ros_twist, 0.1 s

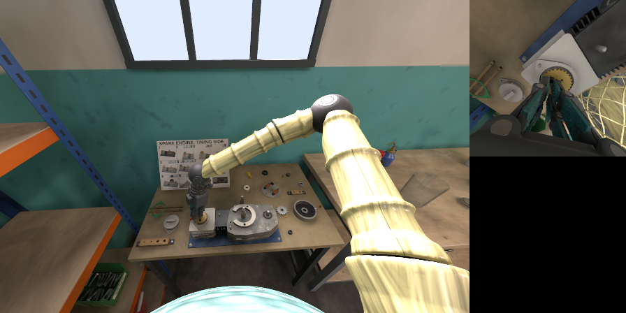R 556 137 929, -11 18 -98, -84 -55 0, 7. Camera 136 -7 1576, 79 -6 -61, -7 -100 0

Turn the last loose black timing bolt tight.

twist: {linear: {x: 0.031, y: 0.006, z: 0.000}, angular: {x: 0.01, y: -0.01, z: -1.53}}
gripper: {position: 0.000}
